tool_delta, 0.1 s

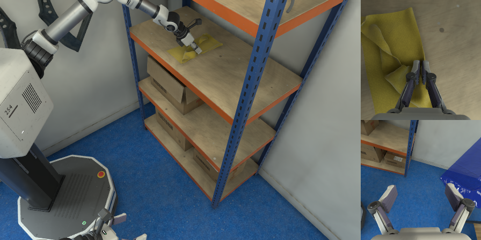R -134 830 243, 70 52 49, 69 -30 -66, 96. L 97 792 1104, 60 79 14, 31 -7 -95, 5. Camera 1763, 1 78 63, 100 -1 0

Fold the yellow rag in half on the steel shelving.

R500500500500500500500 L500495499500500500495
